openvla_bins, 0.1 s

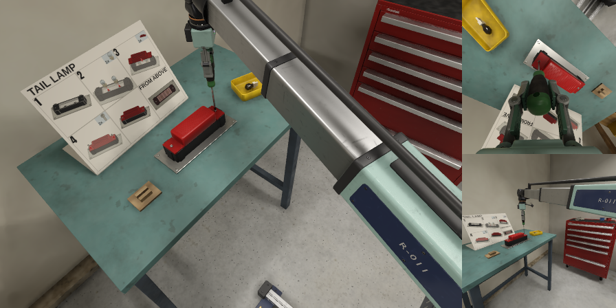R -63 -247 860, 6 62 78, -7 78 -62, 33. Base. Camera 733, -7 -62 -78

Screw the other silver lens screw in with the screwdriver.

128 128 128 131 154 160 48 128 128 128
